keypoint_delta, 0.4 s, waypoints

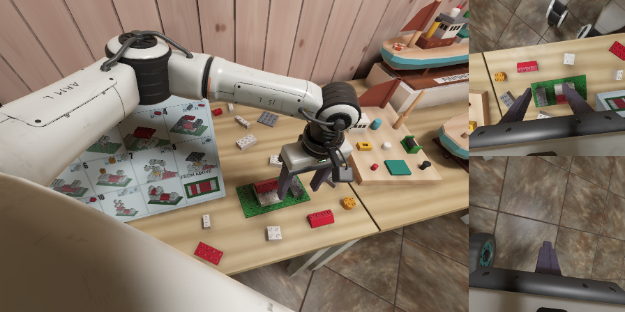R 384 972 -252, 32 94 6, 85 -26 -45, 0. L 158 482 271, 0 100 0, -96 0 -26, 80. Base. Head 25 52. Camera 1305, 0 79 62, 100 0 0

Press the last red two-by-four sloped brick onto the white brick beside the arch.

R500500500 L570532453499500502500499498 B500500500
